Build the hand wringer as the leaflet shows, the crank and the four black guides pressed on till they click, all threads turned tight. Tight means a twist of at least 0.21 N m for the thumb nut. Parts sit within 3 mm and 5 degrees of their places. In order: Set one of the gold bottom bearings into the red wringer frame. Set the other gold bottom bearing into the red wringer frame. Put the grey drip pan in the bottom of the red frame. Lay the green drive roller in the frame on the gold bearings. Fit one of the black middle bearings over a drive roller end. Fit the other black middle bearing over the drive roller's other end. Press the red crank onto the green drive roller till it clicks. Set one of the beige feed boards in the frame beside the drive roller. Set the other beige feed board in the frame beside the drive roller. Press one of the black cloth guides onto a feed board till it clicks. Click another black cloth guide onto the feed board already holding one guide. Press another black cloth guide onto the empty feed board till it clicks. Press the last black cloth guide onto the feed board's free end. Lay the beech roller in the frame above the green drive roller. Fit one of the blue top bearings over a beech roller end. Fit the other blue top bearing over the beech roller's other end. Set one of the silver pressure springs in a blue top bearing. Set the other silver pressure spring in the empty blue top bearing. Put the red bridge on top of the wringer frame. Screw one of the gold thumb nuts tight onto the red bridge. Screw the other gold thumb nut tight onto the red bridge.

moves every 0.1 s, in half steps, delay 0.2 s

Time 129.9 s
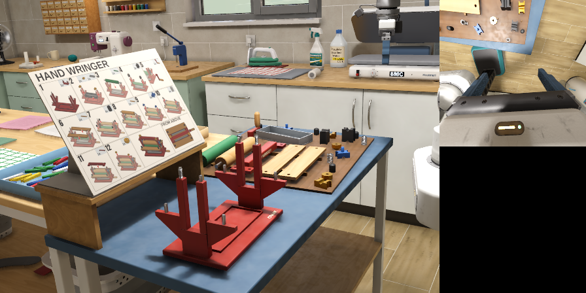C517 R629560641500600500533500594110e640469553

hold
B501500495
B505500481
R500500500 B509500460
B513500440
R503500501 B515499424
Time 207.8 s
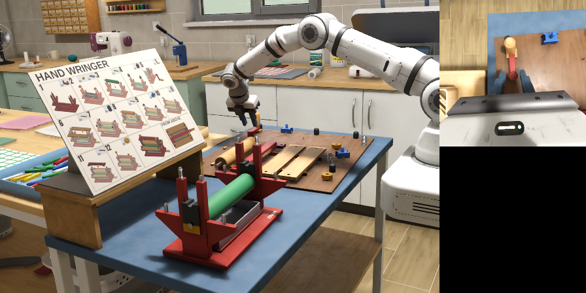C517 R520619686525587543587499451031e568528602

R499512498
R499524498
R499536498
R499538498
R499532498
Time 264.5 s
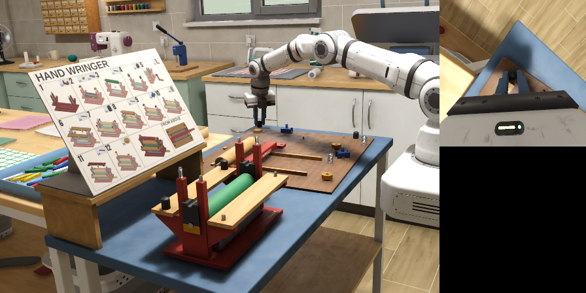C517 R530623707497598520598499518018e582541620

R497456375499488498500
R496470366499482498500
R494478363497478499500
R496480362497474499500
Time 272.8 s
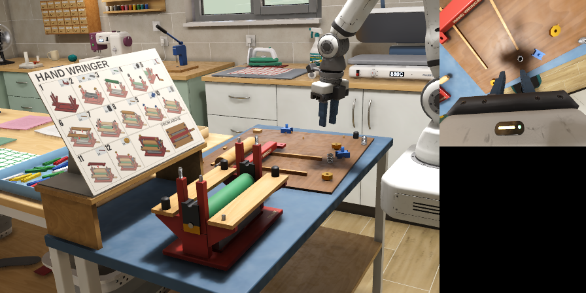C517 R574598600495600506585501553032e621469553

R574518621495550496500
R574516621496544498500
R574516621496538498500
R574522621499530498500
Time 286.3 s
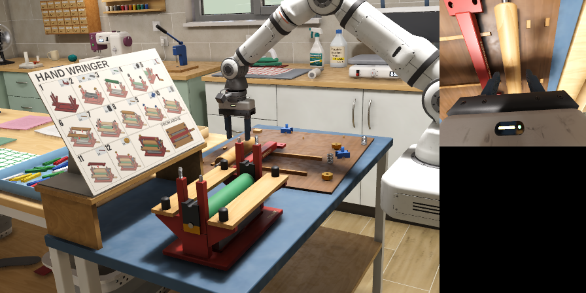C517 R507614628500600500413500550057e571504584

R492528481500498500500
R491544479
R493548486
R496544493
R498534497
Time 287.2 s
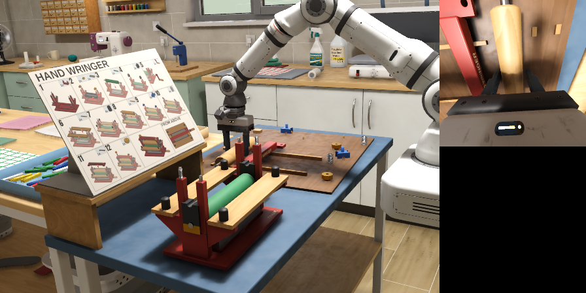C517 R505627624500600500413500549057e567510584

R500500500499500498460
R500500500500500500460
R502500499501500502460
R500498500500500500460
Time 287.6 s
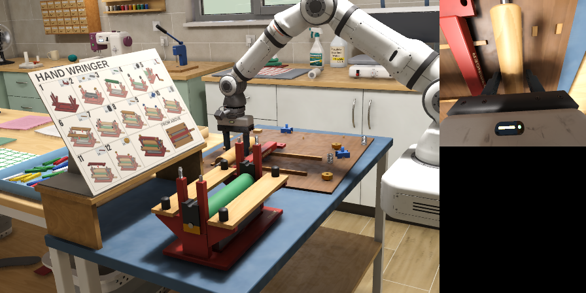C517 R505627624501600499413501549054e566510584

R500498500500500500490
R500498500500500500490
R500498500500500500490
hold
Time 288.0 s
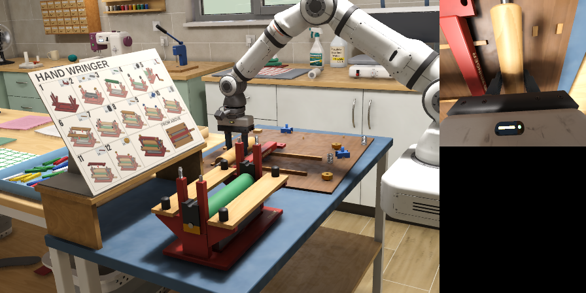C517 R505627624501600499413501549045e566510584

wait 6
R500496500
hold
hold
R502472499
R501442494
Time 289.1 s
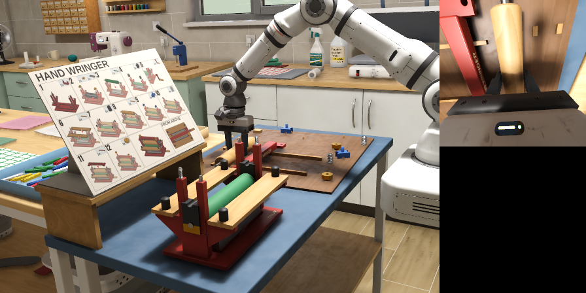C517 R505627624501600499413501549045e566510584

R506410480
R510394460
R514392434
R517400410
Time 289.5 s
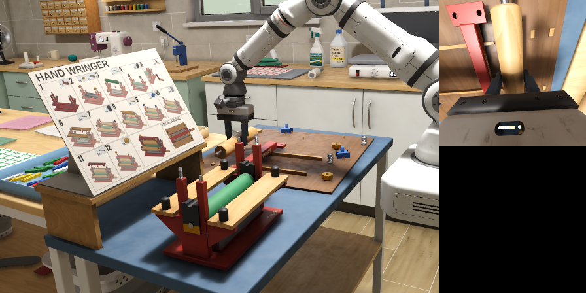C517 R506615622501600500413501549045e570504582

R520414391499500498500
R520426384
R521436379
R522438376
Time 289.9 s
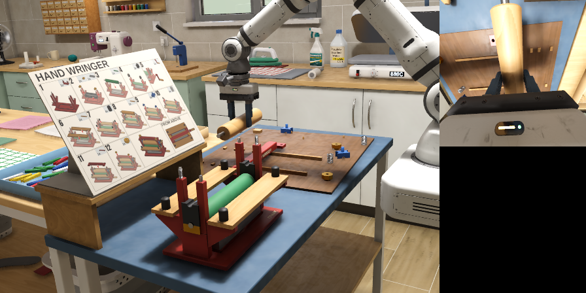C517 R509596603501600500413501549045e579490569

R518440374
R512440373
R503440374
R496440373
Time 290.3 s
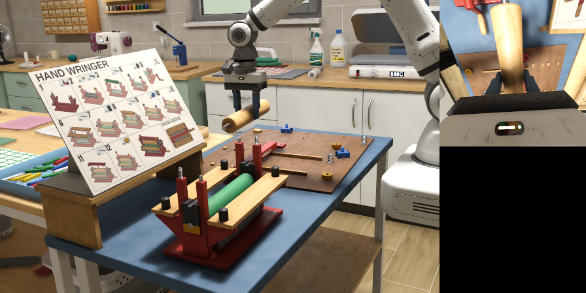C517 R513584578501600500413501549045e589480555

R487440375500502500500
R480440374
R472440377
R466440379
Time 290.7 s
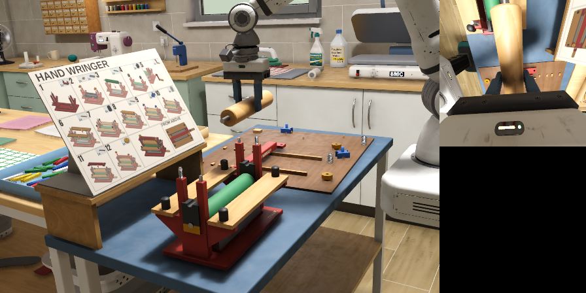C517 R512572553501600500413501550045e596475544

R459442379
R453448378
R451466377
R452490379
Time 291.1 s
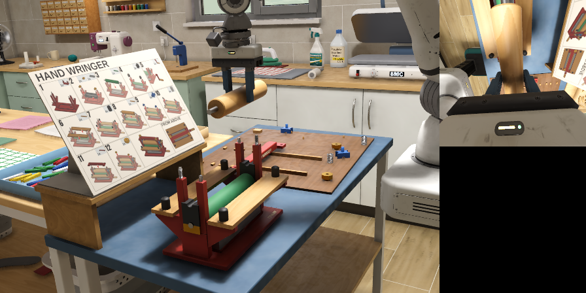C517 R505560528501600500413501550045e595475537

R459538393
R467580417
R479612449
R488620474
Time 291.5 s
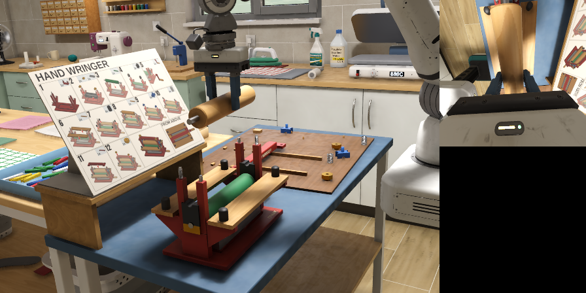C517 R496563505501600500413501550045e585481528

R496616493
R499600498498500501500
R501580502
R501558502
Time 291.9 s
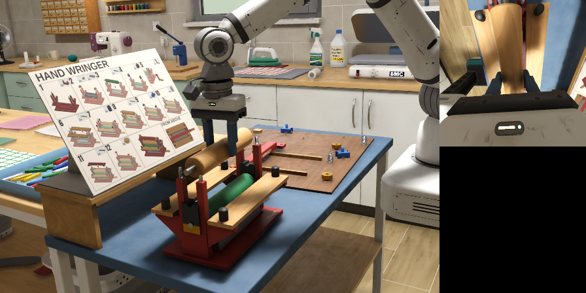C517 R494586500501600500413501550045e576488523

R501532502
hold
hold
hold
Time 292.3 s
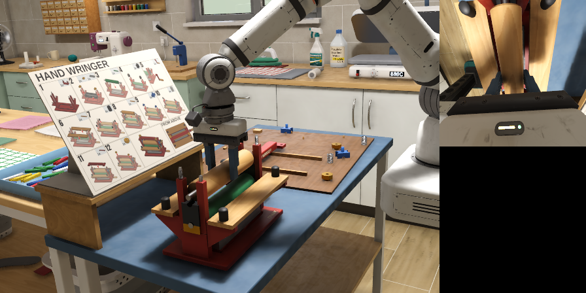C517 R494597500501600499413501550045e572491522

R500498500
R500502500500502500500
R500506500
R501506502
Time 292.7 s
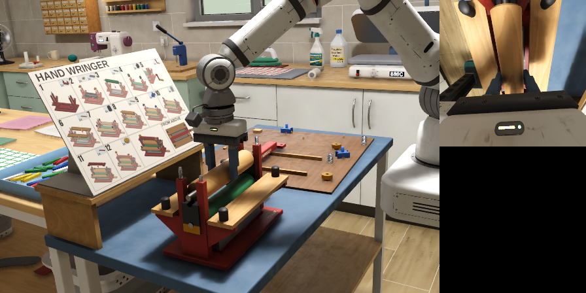C517 R494598500501600499413501550045e572491522

R501506502
R500506500
R502506499
R502506499
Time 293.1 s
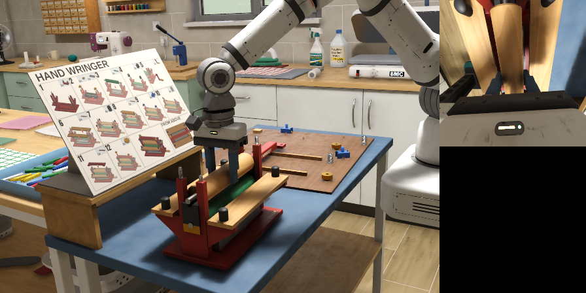C517 R494600500501600499414501551045e571492522

R503504501
hold
R500498500
hold
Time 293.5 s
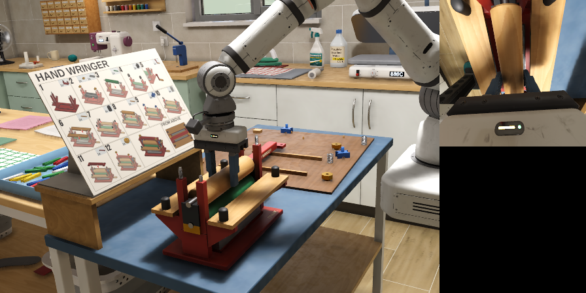C517 R494601500501600500414501551045e570493521

hold
R500500500500500500510
hold
hold
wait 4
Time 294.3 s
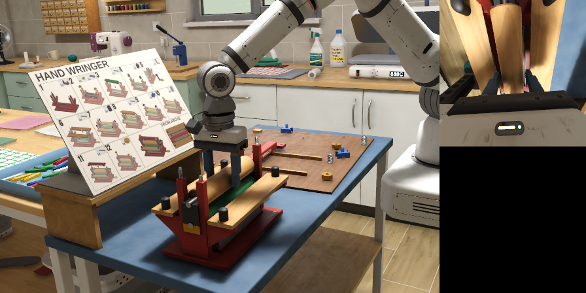C517 R494601500501600499414501551055e570493521

hold
hold
hold
R500502500
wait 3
R500472500
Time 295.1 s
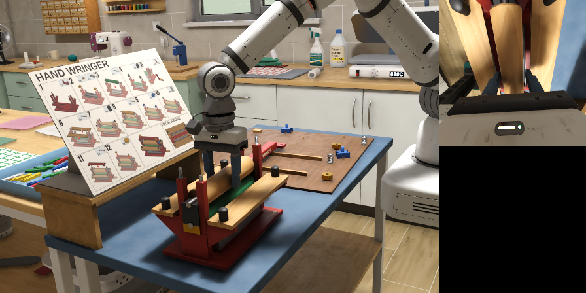C517 R494601500501600500414501551055e570493521

R501442502
R509410511500502500500
R523398523500502500468
R545408550500506500500
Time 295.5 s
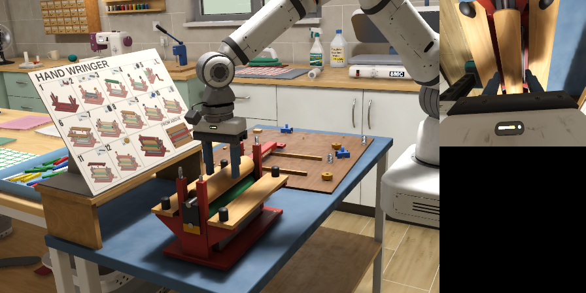C517 R494594500501600500414501551055e572491522

R566430576500510500500
R582456597500514500500
R587478603500518500500
R589494607502524499500
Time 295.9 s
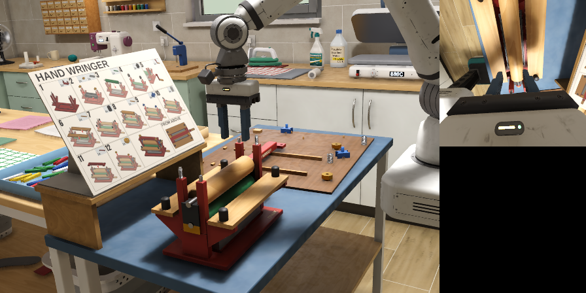C517 R504577512500600499417501555039e585481528

R589502607502528499500
R591508606502532499500
R591512606502534499500
R591516606502536499500
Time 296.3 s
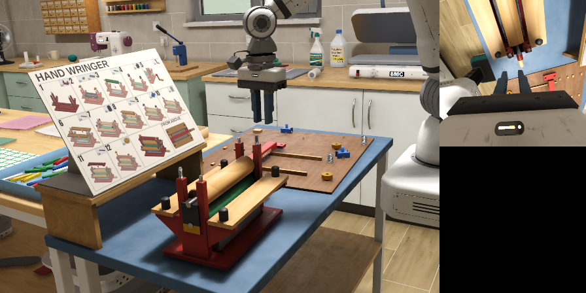C517 R522575533500600499427501569023e602472537

R588520605500538500500
R588524605500538500500
R588530605502538499500
R587536603502538499500
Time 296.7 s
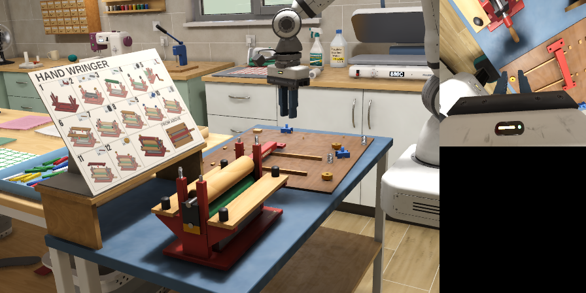C517 R540579555500600499447501585023e616469542

R586540602502536499500
R584544603502534499500
R584546603502532499500
R583548601502528499500
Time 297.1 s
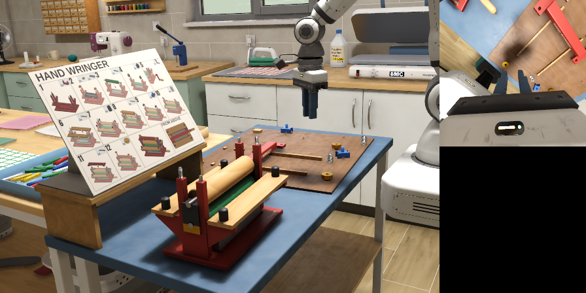C517 R557586576499600499470501595023e623468545

R585550600503524498500
R585554600503520498500
R580560596502514499500
R570572585502508499500
